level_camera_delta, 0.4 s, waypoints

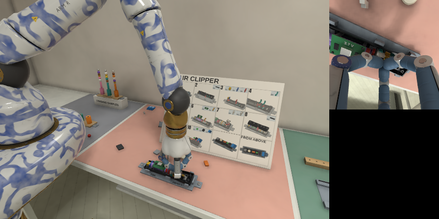R 29 440 440, 1 100 0, 87 -1 -49, 1, tips 0 -10 132, 6 3 131, -8 4 131. Base. Camera 467, -1 44 90, 100 2 0

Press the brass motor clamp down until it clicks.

R498517501500500501499t500499501i497499502m500500501 B500500500
